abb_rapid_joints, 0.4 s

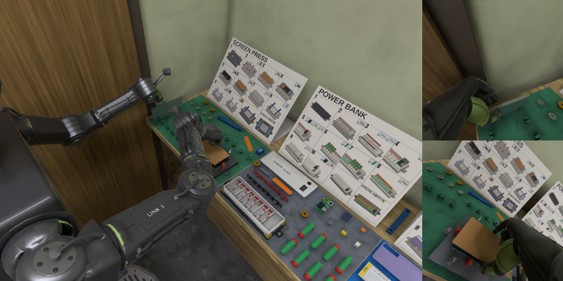R joints 71 -3 -86 57 35 -68 73, 611 71 62, 2 0 -100, 100 -5 2, 48, tips 15 4 124, 15 89 125, 6 44 66, -10 42 59, -22 41 54. L joints 36 26 -20 83 -7 -91 104, 612 389 93, 47 -2 -88, -5 -100 0, 19, tips 15 -29 124, 24 -64 125, 7 -64 125, -10 -40 66, -22 -39 60. Torso joints 459. Base. Camera 116 -487 862, 47 52 -72, 75 -66 1
T_ROB_R: MoveAbsJ [71.0,-2.9,-86.4,57.2,35.0,-68.5,72.5], vmax, fine, tool0;
T_ROB_R: g_MoveTo 47.6;
T_ROB_R: Set_thumb [15.0,4.0,124.0];
T_ROB_R: Set_index [14.8,88.8,125.3];
T_ROB_R: Set_middle [6.3,44.4,66.3];
T_ROB_R: Set_ring [-10.4,41.7,58.7];
T_ROB_R: Set_little [-21.8,40.6,53.5];
T_ROB_L: MoveAbsJ [36.4,26.2,-20.3,82.7,-7.1,-91.1,104.4], vmax, fine, tool0;
T_ROB_L: g_MoveTo 19.3;
T_ROB_L: Set_thumb [14.6,-29.4,124.4];
T_ROB_L: Set_index [24.0,-63.5,125.3];
T_ROB_L: Set_middle [6.5,-63.8,124.9];
T_ROB_L: Set_ring [-9.7,-40.0,65.8];
T_ROB_L: Set_little [-21.5,-38.7,59.8];
Set_torso [459.4];
Set_base [0.0,0.0,0.0];

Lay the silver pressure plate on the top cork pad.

T_ROB_R: MoveAbsJ [69.8,-4.5,-86.7,52.9,35.4,-66.6,69.9], vmax, fine, tool0;
T_ROB_R: g_MoveTo 32.2;
T_ROB_R: Set_thumb [14.8,11.4,124.2];
T_ROB_R: Set_index [14.8,81.9,125.2];
T_ROB_R: Set_middle [6.3,44.5,66.3];
T_ROB_R: Set_ring [-10.5,41.9,58.4];
T_ROB_R: Set_little [-21.4,40.6,53.5];
T_ROB_L: MoveAbsJ [34.8,25.3,-20.6,80.6,-8.3,-88.2,106.0], vmax, fine, tool0;
T_ROB_L: g_MoveTo 19.4;
T_ROB_L: Set_thumb [14.7,-28.7,124.4];
T_ROB_L: Set_index [24.0,-64.4,125.3];
T_ROB_L: Set_middle [6.6,-63.7,124.8];
T_ROB_L: Set_ring [-9.7,-39.9,65.7];
T_ROB_L: Set_little [-21.3,-38.7,59.8];
Set_base [-0.1,0.0,0.0];
